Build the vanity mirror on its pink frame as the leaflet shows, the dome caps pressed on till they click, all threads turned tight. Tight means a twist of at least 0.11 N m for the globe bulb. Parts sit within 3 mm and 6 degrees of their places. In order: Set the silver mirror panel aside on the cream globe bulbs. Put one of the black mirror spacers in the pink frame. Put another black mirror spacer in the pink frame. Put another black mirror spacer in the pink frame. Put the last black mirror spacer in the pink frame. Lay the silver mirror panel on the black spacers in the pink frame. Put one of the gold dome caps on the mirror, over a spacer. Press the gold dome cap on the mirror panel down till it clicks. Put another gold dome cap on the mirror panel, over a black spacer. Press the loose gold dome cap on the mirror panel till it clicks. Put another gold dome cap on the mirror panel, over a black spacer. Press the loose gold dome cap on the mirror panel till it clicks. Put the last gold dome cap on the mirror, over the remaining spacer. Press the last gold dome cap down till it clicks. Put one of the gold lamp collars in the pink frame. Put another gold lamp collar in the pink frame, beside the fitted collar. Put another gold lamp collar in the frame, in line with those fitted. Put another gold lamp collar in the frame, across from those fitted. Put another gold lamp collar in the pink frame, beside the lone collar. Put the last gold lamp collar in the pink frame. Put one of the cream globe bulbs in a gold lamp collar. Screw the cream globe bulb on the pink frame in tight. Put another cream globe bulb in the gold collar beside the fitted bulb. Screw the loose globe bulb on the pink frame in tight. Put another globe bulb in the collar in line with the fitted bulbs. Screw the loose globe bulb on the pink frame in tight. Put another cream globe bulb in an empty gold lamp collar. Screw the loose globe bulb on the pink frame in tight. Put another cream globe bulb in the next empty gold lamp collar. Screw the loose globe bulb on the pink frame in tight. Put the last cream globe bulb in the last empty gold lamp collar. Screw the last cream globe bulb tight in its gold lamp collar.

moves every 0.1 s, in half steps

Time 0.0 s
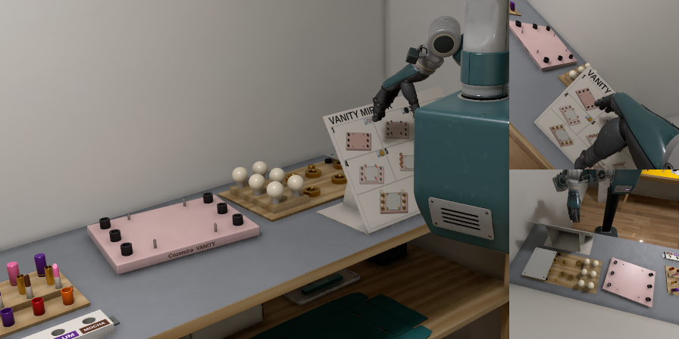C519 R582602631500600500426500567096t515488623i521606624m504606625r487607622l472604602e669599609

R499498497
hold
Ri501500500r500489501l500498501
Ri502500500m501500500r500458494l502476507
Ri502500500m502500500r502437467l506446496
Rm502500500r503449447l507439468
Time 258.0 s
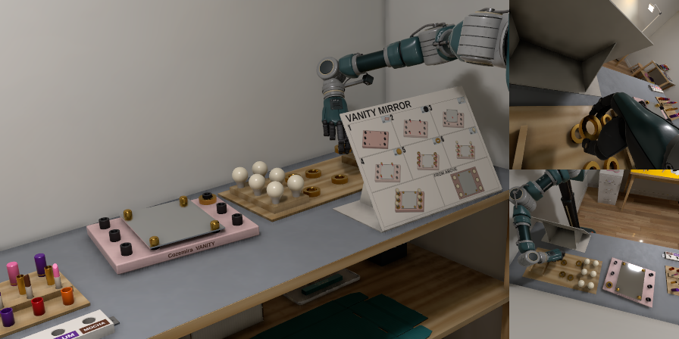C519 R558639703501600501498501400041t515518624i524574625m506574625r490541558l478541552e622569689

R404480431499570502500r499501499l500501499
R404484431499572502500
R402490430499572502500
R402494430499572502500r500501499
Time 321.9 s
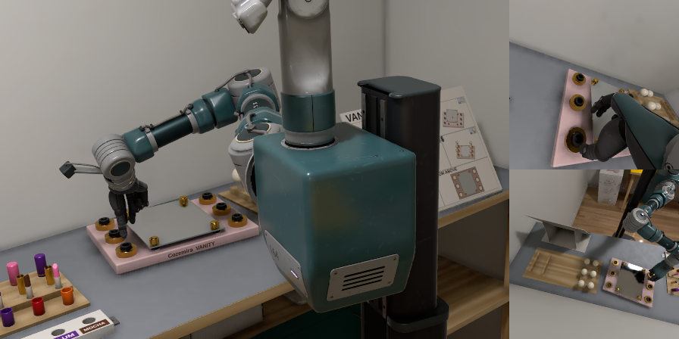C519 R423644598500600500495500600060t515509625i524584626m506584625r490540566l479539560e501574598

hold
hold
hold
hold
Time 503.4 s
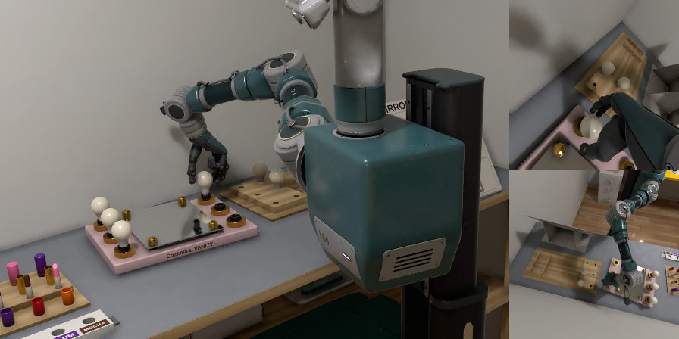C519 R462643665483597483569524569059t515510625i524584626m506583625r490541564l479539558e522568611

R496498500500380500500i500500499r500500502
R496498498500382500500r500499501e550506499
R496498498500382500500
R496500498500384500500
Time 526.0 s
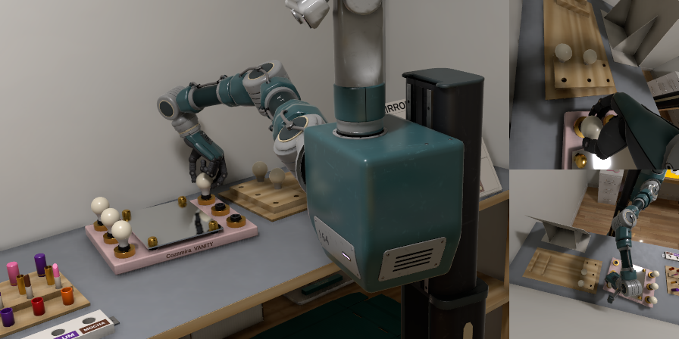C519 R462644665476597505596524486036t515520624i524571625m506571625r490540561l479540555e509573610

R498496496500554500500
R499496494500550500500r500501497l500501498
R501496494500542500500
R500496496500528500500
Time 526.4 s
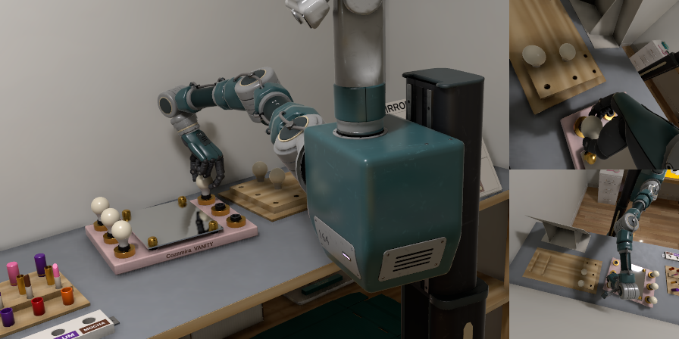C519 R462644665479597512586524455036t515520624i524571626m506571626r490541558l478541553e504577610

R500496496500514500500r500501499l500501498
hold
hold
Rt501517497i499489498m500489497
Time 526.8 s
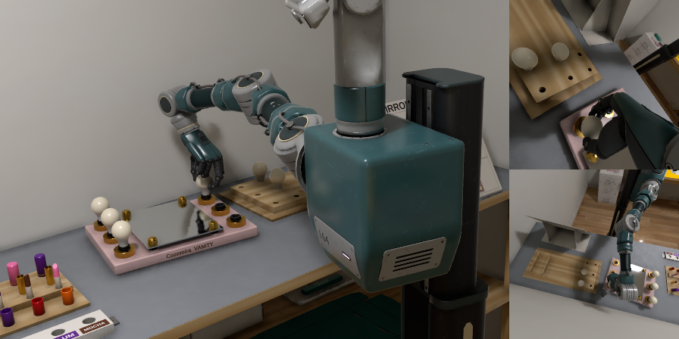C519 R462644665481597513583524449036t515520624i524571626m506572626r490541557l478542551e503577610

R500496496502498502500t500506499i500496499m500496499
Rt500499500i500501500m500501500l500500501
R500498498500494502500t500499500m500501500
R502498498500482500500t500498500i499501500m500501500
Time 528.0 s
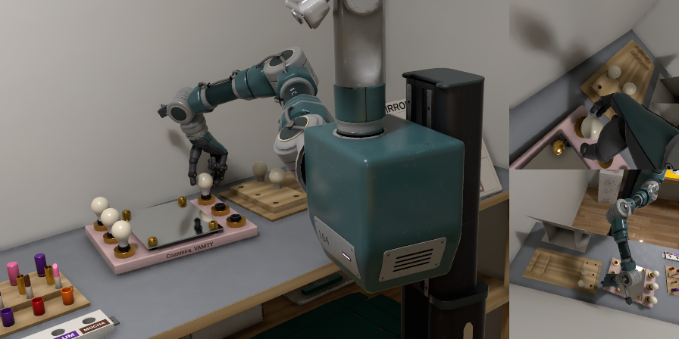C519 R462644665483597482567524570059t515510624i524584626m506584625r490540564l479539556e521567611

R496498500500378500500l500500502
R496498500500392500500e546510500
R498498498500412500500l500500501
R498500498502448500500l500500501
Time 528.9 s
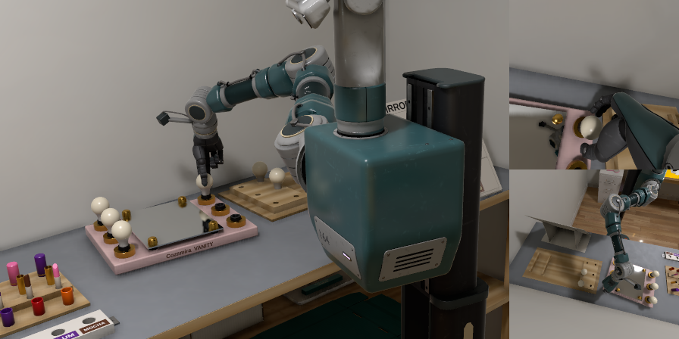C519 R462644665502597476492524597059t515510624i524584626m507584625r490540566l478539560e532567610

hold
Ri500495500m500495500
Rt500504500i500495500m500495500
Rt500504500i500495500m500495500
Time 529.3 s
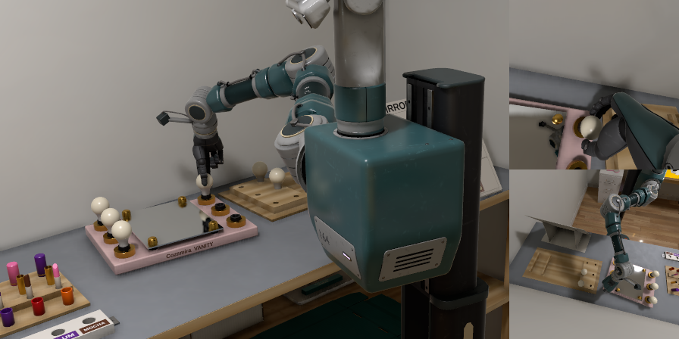C519 R462644665502597476493524597045t515516624i524577626m506577625r490540566l478539560e532567610

Ri500494500m500495500
Rt500504500i500494500m500495500
Rt500499500i500494500m500495500
Rt500505499i499497499m500498499
Rt501515497i499493498m500495498r500501498l501500498
Rt502525495i498490497m499491497r500500497
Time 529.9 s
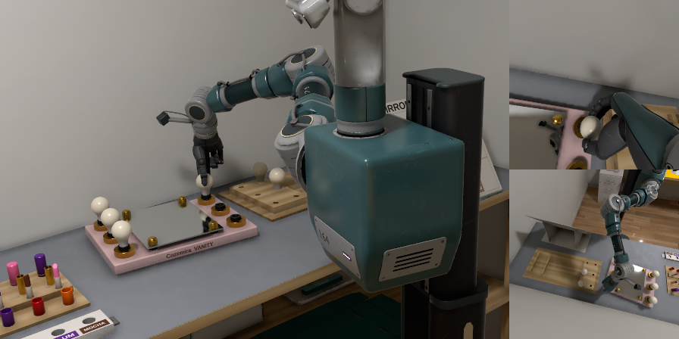C519 R462644665502597476493524597039t515518624i524572625m507573625r490540565l479539559e532567610

Rt502524494i499488497m499490497l501500497
R500498498500512500500t502524494i499486497m500488496r500500497
R500498498500532500500r500500497l501500498
R500498498500562500500r500500497l500500498
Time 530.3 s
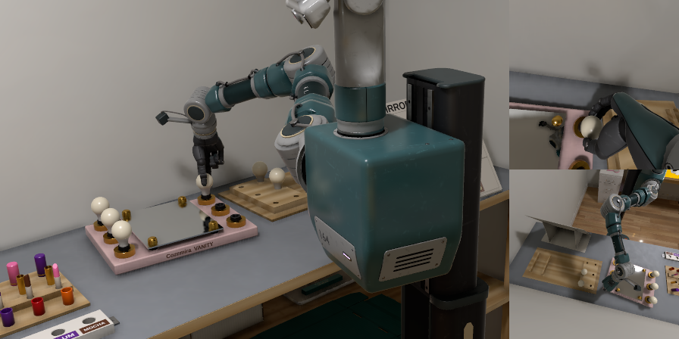C519 R462644665501597476498524597037t514520624i525572625m506572625r490540562l479539556e531566610

R502498496500594500500m499488497r500500497l500500498
R502498496500604500500
R502498496500596500500t505524494r500501497l500501498
R502498496500568500500
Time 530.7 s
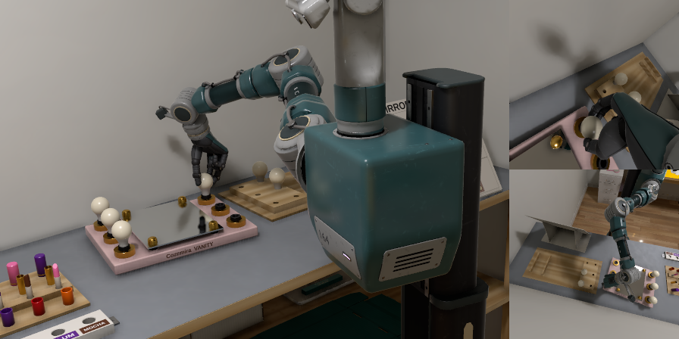C519 R462644665485597481560524576037t513520624i525571625m506572625r490540559l479540554e523567611

R500498496500534500500
R500498496500510500500r500501499l500501498
hold
hold
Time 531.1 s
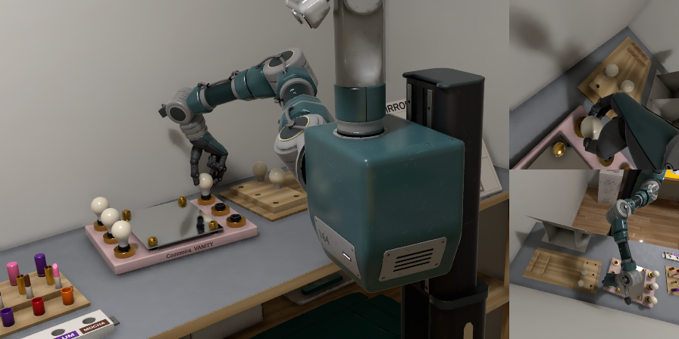C519 R462644665482597484571524566037t513520624i525571625m506572625r490541557l478541552e521567611

Rt506524494i497487497r499501499
hold
R500498498500512500500
R500498496500534500500
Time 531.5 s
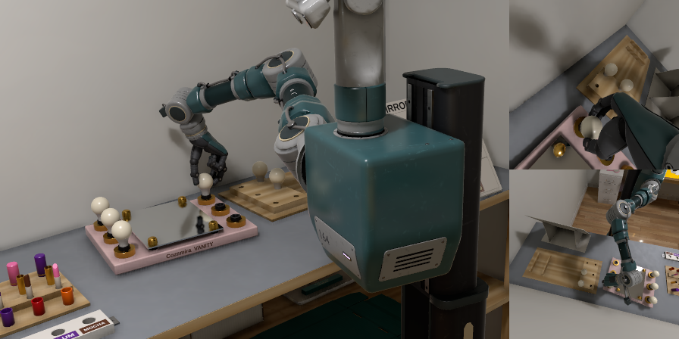C519 R462644665482597485574524563037t514520624i524572625m506572625r490542556l478541551e520567611

R500498496500554500500
R500498496500566500500
R500498496500556500500
R500498496500530500500
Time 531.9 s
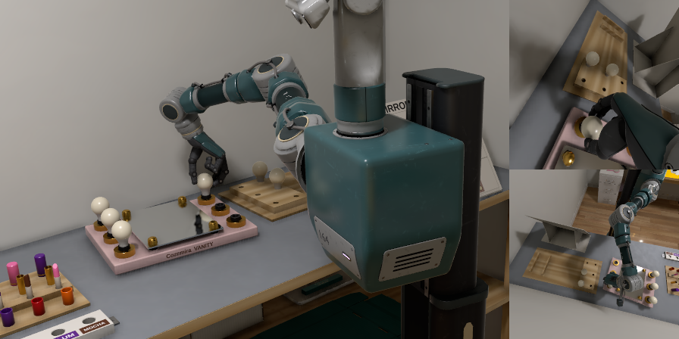C519 R462644665477597493591524533036t511521624i524572625m506572625r490542556l478541551e515570611

R500498496t509524494m500488496r500501500
hold
hold
R500498496500524500500
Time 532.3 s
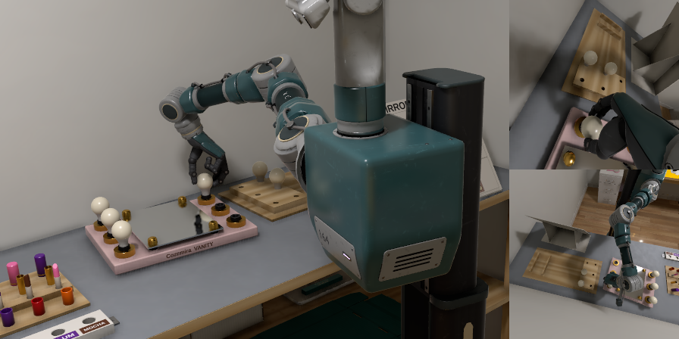C519 R462644665477597494593524529036t512521624i524572625m506572625r490543556l478541551e514570611

R501498494500548500500
R501498494500564500500t510524494i497486497
R501498492498564500500
R501498490498544500500
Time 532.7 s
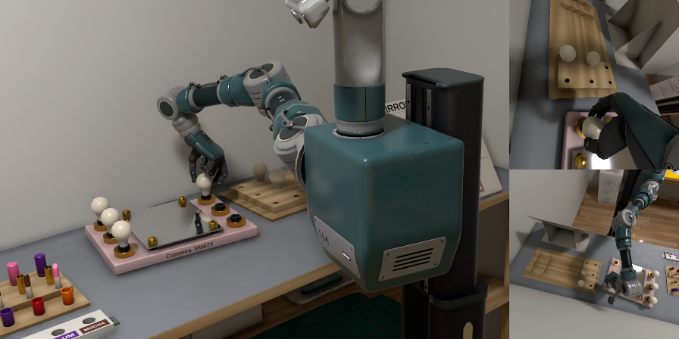C519 R462644666476597504597524490035t512521624i524571626m506572625r490543556l478541551e509573611

hold
R499498494500506500500
hold
Rt512523494
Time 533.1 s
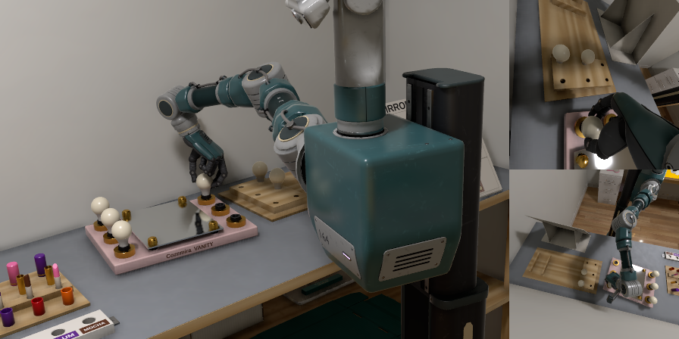C519 R462644665477597505596524486036t512521624i524571626m506572625r490543556l478541551e508574610

R501500494498514502500
R499500494498534502500
R499498494500554500500
R497500492500568500500
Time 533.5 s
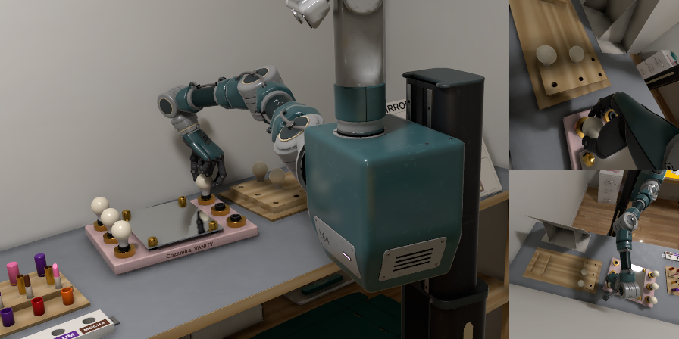C519 R463644666478597510592524468035t516521624i524570626m506573625r490543556l478541551e506576610

R497498488498558502500
R495498485498532502500t500519495i498490497m499485495
Rt495513497i498491497m499484495
Rt493512497
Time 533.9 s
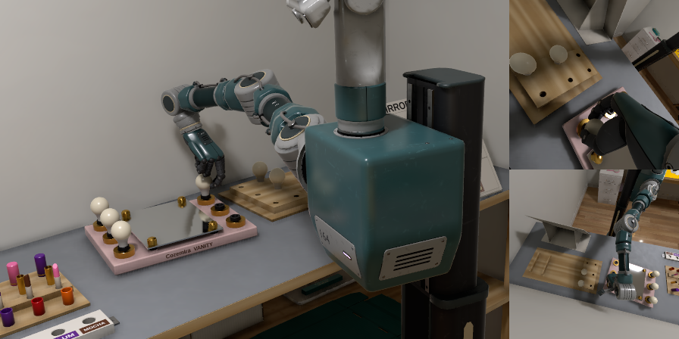C519 R464644666481597516580525445025t525529623i523565625m506572625r490543556l478541551e504577610

hold
Rt492513496i499494498m500486495
hold
Rt494511497i500496499m500489496
Rt497504499i500498499m499496498
Rt500499500i500501500m499500500
Rt500499500m499501500
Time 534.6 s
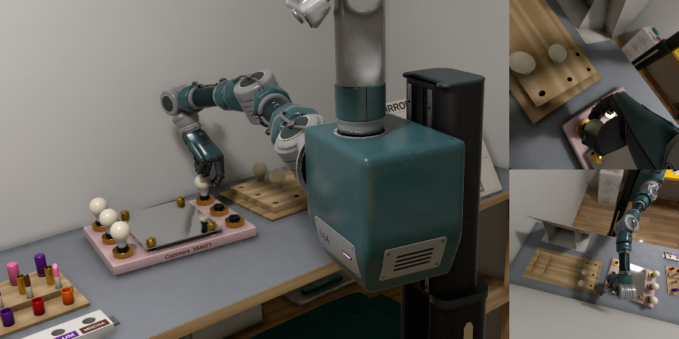C519 R463644666481597516580525445026t524528623i523566624m506572625r490543556l478541551e503577610

R493498489t499498500i499501500m500501500
R493488491t498498500i499501500m500501500
R495474491t497495501i499505500m500504500r500500501l500500501
R499454494t493486501i500512500m500510499r500499502l500500503
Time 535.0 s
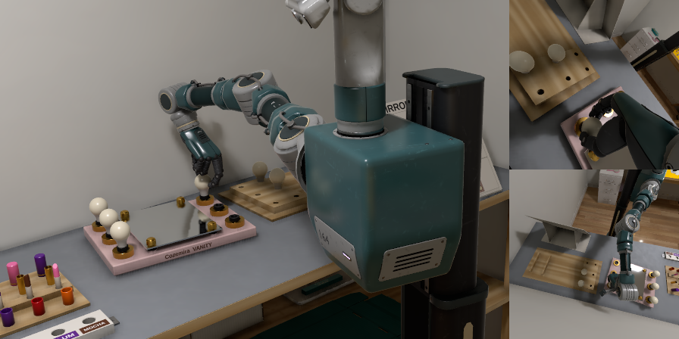C519 R462641665481597515580524445036t524524623i523573625m506577626r490543556l478541551e503577610

R506440497500496500500t493485501i500514499m500512499r500498506l500499503
R537444510500486500500i501511500m500507500r500499504l501498505
R572458525500474500500t496495500i501504500m500501500l501499503
R601474538500464500500i500499500m500498500r500498503l500500503
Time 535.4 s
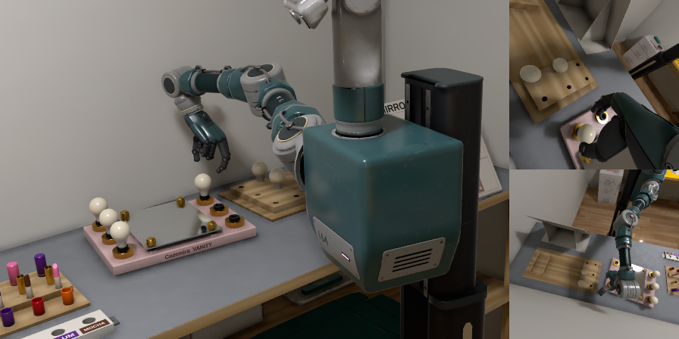C519 R468631668480597513585524453061t517510624i524586625m506586625r490541561l478540556e509573610

R614486541500456500500m500498500r500498503l500500502
R620494544500454500500i500499500r500499503
R618498544500454500500r500500502l501500501
R611506541500458500500l501500501
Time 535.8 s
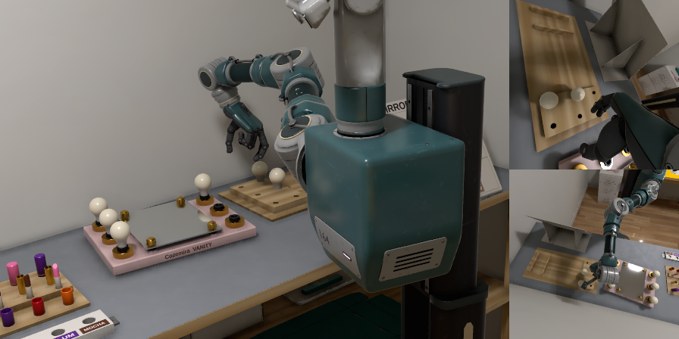C519 R492630677476597505595524481060t515509624i524584625m506585625r490540565l478540558e526567611

R599512536500462500500r500501501
R579522530500468498500l500499501
R558530522500476498500
R531534511502486500500
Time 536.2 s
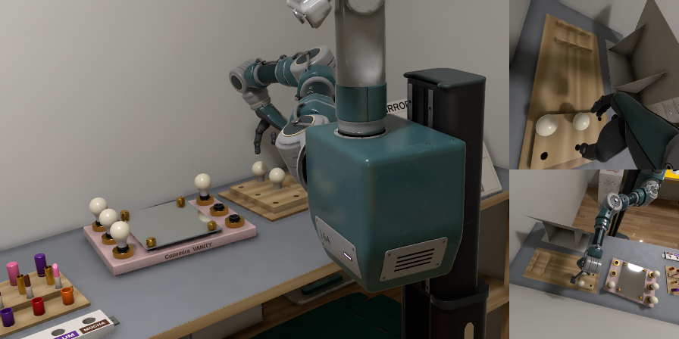C519 R507633683476597500597524501060t515509624i524584625m506584625r490540566l479539559e536567610

R512532501502496500500
R500520496
hold
hold
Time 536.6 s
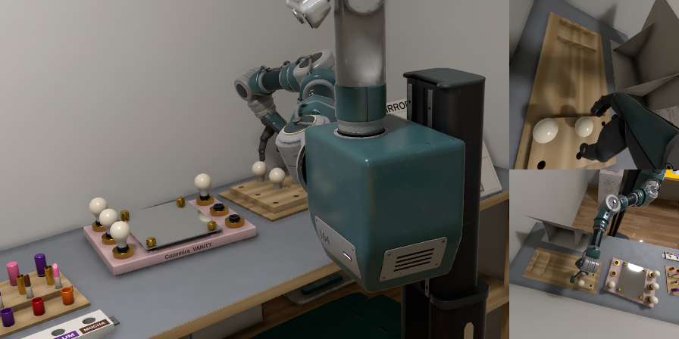C519 R510639684476597499597524505060t515509624i524584625m506584625r490540566l478539559e537569610

hold
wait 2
R497498494
hold
hold
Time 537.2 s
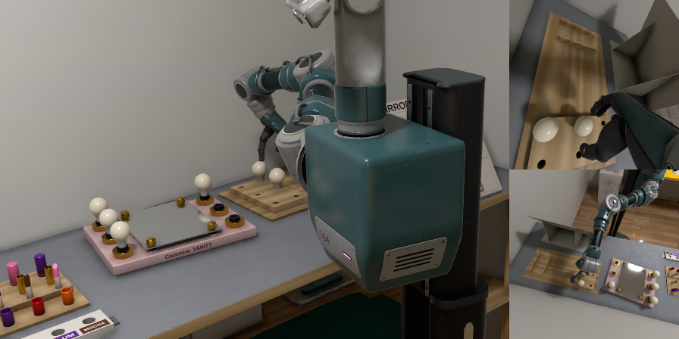C519 R510638684476597499597524505060t515509624i524584625m506584625r490540566l478539559e537569610

hold
R500516498
R500536498
R500546498
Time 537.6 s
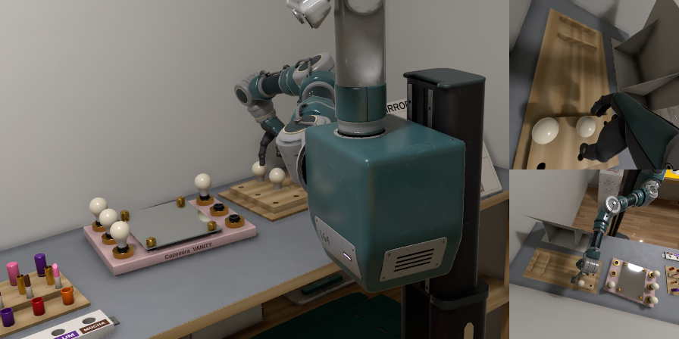C519 R510642684476597499597524505060t515509624i524584625m506584625r490540566l478539559e536571611

R500544498
R500532496
R498520496
R498508496
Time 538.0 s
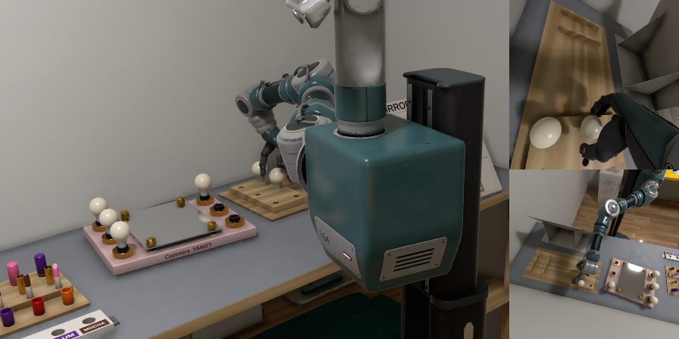C519 R510649684476597499597524505060t515509624i524584625m506584625r490540566l478539559e536574611

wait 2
R500498496t500503500i500497500m500497500
Rt500505500i500495500m500495500
Rt500505500i500495500m500495500
Rt499505500i500495500m500495500
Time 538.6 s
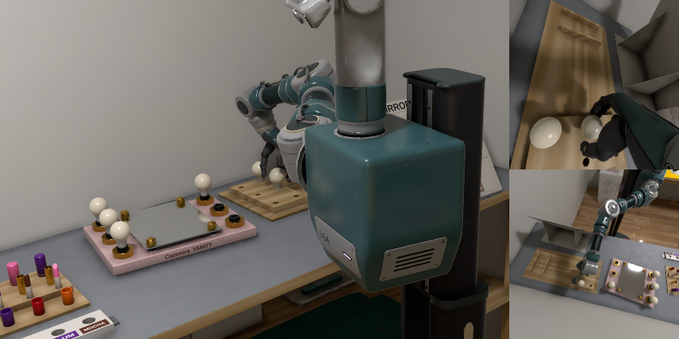C519 R510650684476597499597524505053t516512624i524581625m506581625r490540566l478539559e536575611

Rt499504500i500495500m500495500
Rt500504500i500495500m500495500
Rt500504500i500496500m500495500
Rt500504500i500496500m500495500
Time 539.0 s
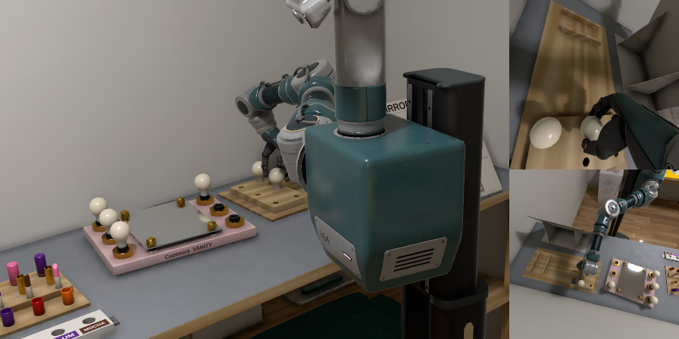C519 R510650684476597499597524505042t515518624i524574625m506574625r490540566l478539559e536575611

Rt500504500i500496500m500495500
Rt500499500i500496500m500501500
Rt500502499i500500501m500499499
Rt501509499i500498500m500496499r500500499l501500499
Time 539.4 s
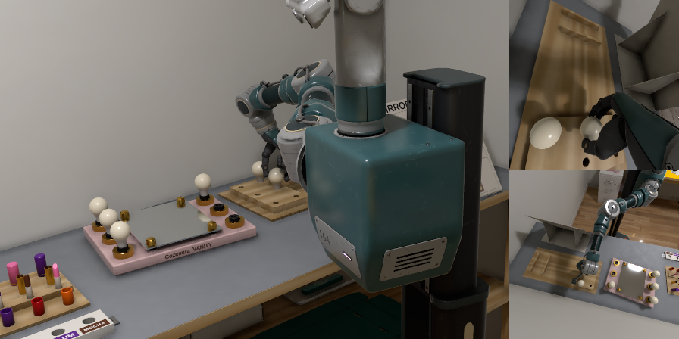C519 R510650684476597499597524505040t515517625i524572625m506573626r490540566l478539559e536575611

Rt501514498i499496499m500493498r500500497l501500497
Rt501510499m500494499
R500496496t500510499i499494499m500493499r500500497l501500497
R500484496r500500497l501501497
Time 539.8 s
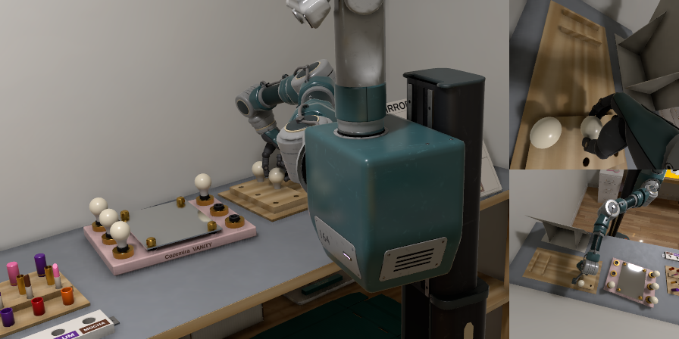C519 R510650684476597499597524505038t515520624i523572625m506573625r490540563l479539557e536575611

R498466496500498500500t500511498
R497448494500490500500m500494498r500500497l500500498
R493438489500478500500t501512498r500501497l500500498
R486446483500448500500l500500498
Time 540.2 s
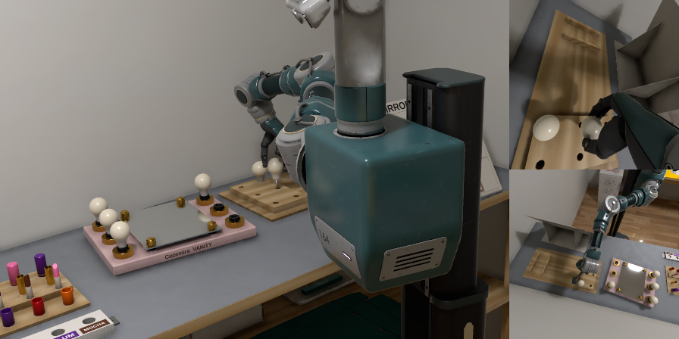C519 R510641684476597497596524512037t515519624i523571626m506572626r490540559l479539553e538570610

R474462475500418500500r500501498l500501498
R469478471500396500500t501513498r500501498
R465484466500388500500m500493498l500501499
R463488466500384502500r499501499l500501499
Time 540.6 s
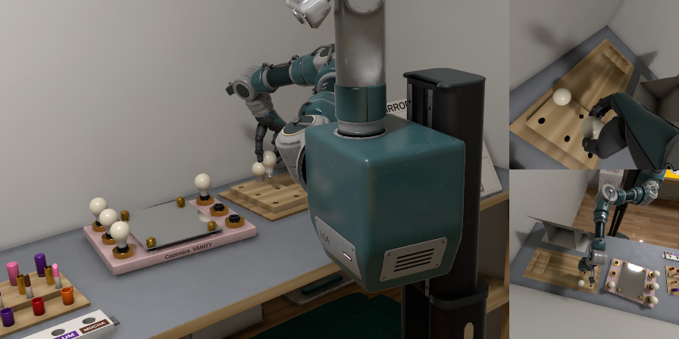C519 R504635678483597483569524568037t515519624i523571626m506572626r490542557l479541551e549563606

R461492466500384502500i500494499r499501499
R461494466500384500500t501515497i500493498m500492498
R461496464502384500500i499493498r500501499l500501500
R463496462500384500500
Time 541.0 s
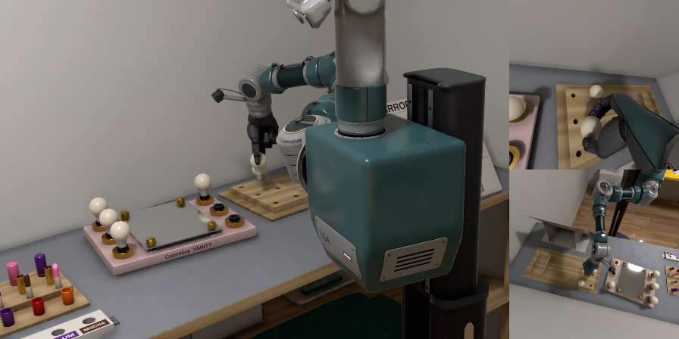C519 R497634671501597475498525597037t515519624i524571625m506572626r490542556l478542551e559566603

R464496460500384500500
R461496462500384500500
R463498462500384500500
R466500460500384500500
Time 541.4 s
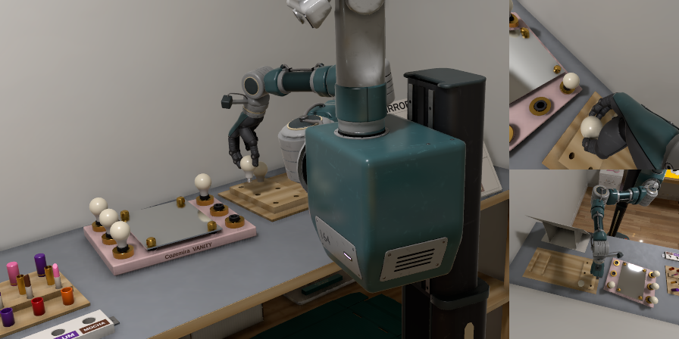C519 R490633664519597483428525565037t515519624i524571625m506572626r490543556l478542551e562574603

R464500458500384500500
R466500459500384500500
R466498460500384500500
R468498461500382500500
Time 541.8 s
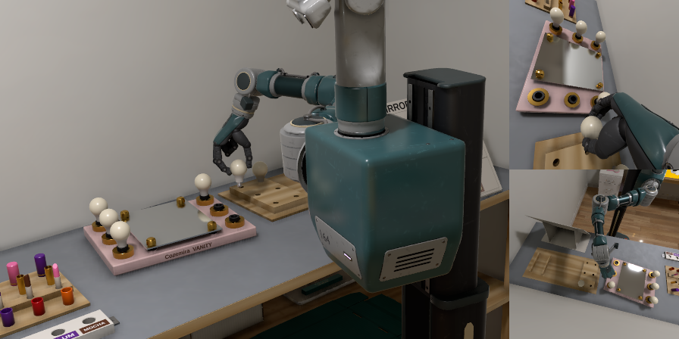C519 R485633658525597499403525503037t515520624i524571625m506572626r490543556l478542551e556582606

R468498461500382500500
R470500461500384500500
R470500461500386500500
R471498463500390500500
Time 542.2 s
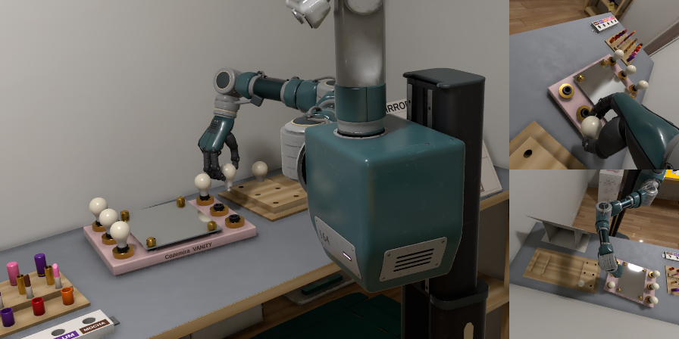C519 R477634650516597520439526425037t515520624i524571625m506572626r490543556l478542551e544584610

R473498465500396500500
R479498472500410500500
R482502476500428498500e459478504
R489510485500456498500e472480503
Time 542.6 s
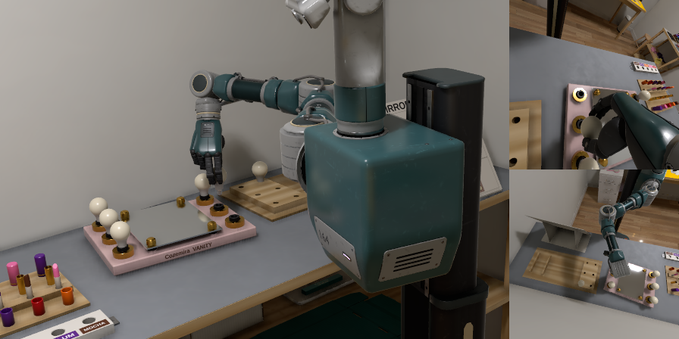C519 R472634645502597525496526403037t515520624i524571625m506572626r490543556l478542551e535582612

R495520491500478500500e482490502
R498516496e492504501
Re496504500
hold
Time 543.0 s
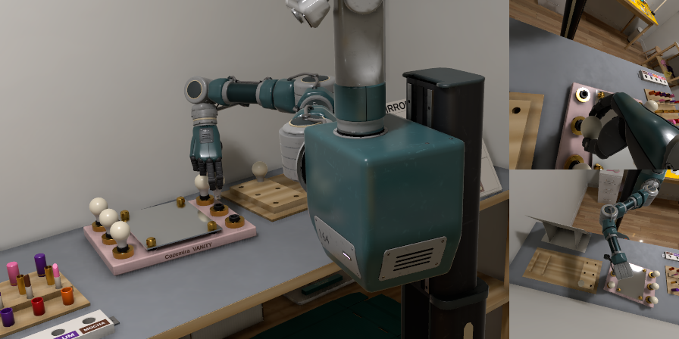C519 R471636644499597525505525403037t515520624i524571625m506572626r490543556l478542551e534581612

hold
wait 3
R500500500
hold
hold
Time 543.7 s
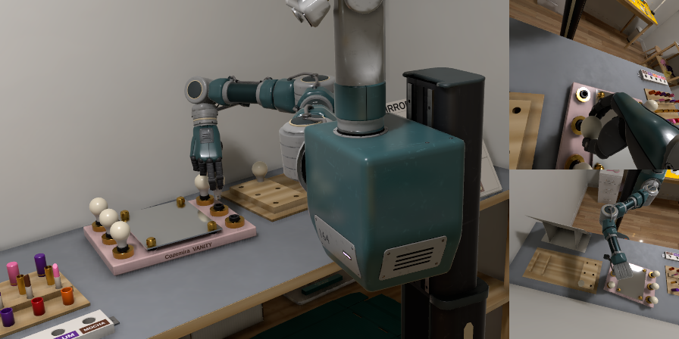C519 R472637645499597525505525403037t515520624i524571625m506572626r490543556l478542551e534581612

hold
R501508494
R501516490
R501522492
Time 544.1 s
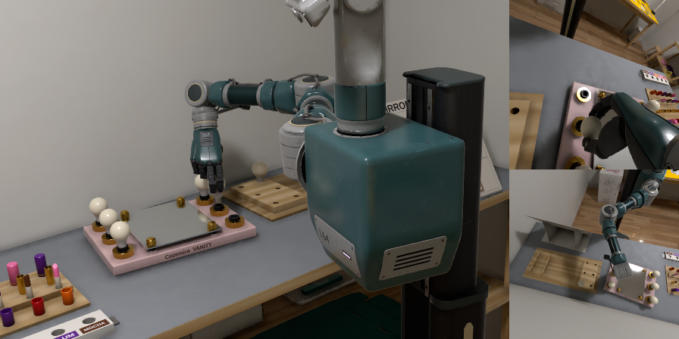C519 R472639644499597525505525403037t515520624i524571625m506572626r490543556l478542551e534582612

R501520494
R500516496
R500510498
hold
